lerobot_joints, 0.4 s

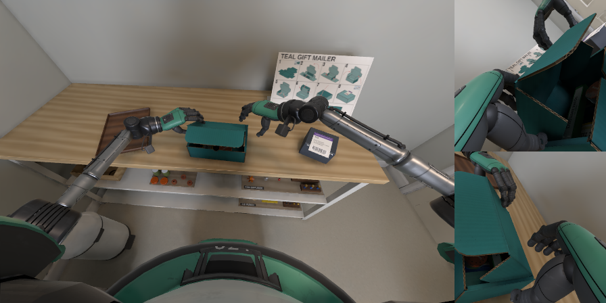R joints 49 49 -56 106 68 -39 -5, 517 -66 164, 20 26 -94, 60 73 33, 70, tips 16 5 124, 21 90 126, 4 89 125, -13 90 121, -27 91 108. L joints 26 36 -23 77 121 -53 -94, 554 154 114, 39 -57 -72, -23 70 -68, 56, tips 15 -12 124, 21 -85 125, 4 -81 125, -13 -77 122, -28 -79 110. Torso joints 313. Base. Head 2 50. Camera 101 3 561, 60 3 -80, 4 -100 0
{"right_j1.pos": 48.7, "right_j2.pos": 49.3, "right_j3.pos": -56.4, "right_j4.pos": 106.5, "right_j5.pos": 67.9, "right_j6.pos": -38.6, "right_j7.pos": -5.2, "right_grip.pos": 73, "right_thumb_x.pos": 15.7, "right_thumb_y.pos": 4.8, "right_thumb_z.pos": 124.1, "right_index_x.pos": 21.1, "right_index_y.pos": 89.7, "right_index_z.pos": 125.6, "right_middle_x.pos": 3.8, "right_middle_y.pos": 89.5, "right_middle_z.pos": 125.4, "right_ring_x.pos": -12.6, "right_ring_y.pos": 90.2, "right_ring_z.pos": 121.2, "right_little_x.pos": -27.4, "right_little_y.pos": 91.2, "right_little_z.pos": 108.3, "left_j1.pos": 25.5, "left_j2.pos": 36.4, "left_j3.pos": -23.4, "left_j4.pos": 77.2, "left_j5.pos": 120.6, "left_j6.pos": -52.5, "left_j7.pos": -94.0, "left_grip.pos": 59, "left_thumb_x.pos": 14.8, "left_thumb_y.pos": -12.0, "left_thumb_z.pos": 124.0, "left_index_x.pos": 21.0, "left_index_y.pos": -85.3, "left_index_z.pos": 125.2, "left_middle_x.pos": 4.3, "left_middle_y.pos": -81.3, "left_middle_z.pos": 125.1, "left_ring_x.pos": -12.5, "left_ring_y.pos": -76.8, "left_ring_z.pos": 121.7, "left_little_x.pos": -27.8, "left_little_y.pos": -78.6, "left_little_z.pos": 109.5, "t1.pos": 313.2, "forward.pos": 0.0, "left.pos": 0.0, "turn_left.pos": 0.0, "pan.pos": 2.5, "tilt.pos": 50.0}

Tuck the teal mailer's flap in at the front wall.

{"right_j1.pos": 47.6, "right_j2.pos": 53.4, "right_j3.pos": -55.2, "right_j4.pos": 111.3, "right_j5.pos": 67.6, "right_j6.pos": -38.8, "right_j7.pos": -3.6, "right_grip.pos": 57, "right_thumb_x.pos": 14.7, "right_thumb_y.pos": 15.8, "right_thumb_z.pos": 124.1, "right_index_x.pos": 21.1, "right_index_y.pos": 80.7, "right_index_z.pos": 125.6, "right_middle_x.pos": 3.8, "right_middle_y.pos": 79.5, "right_middle_z.pos": 125.4, "right_ring_x.pos": -12.6, "right_ring_y.pos": 79.2, "right_ring_z.pos": 121.3, "right_little_x.pos": -27.4, "right_little_y.pos": 78.2, "right_little_z.pos": 109.3, "left_j1.pos": 25.9, "left_j2.pos": 36.3, "left_j3.pos": -23.8, "left_j4.pos": 76.9, "left_j5.pos": 120.0, "left_j6.pos": -53.2, "left_j7.pos": -95.2, "left_grip.pos": 58, "left_thumb_x.pos": 14.7, "left_thumb_y.pos": -11.1, "left_thumb_z.pos": 124.4, "left_index_x.pos": 21.0, "left_index_y.pos": -81.3, "left_index_z.pos": 125.3, "left_middle_x.pos": 4.3, "left_middle_y.pos": -81.2, "left_middle_z.pos": 125.1, "left_ring_x.pos": -12.6, "left_ring_y.pos": -77.0, "left_ring_z.pos": 121.7, "left_little_x.pos": -27.9, "left_little_y.pos": -78.5, "left_little_z.pos": 109.6, "t1.pos": 313.0, "forward.pos": 0.2, "left.pos": 0.2, "turn_left.pos": 0.0, "pan.pos": 2.5, "tilt.pos": 50.0}
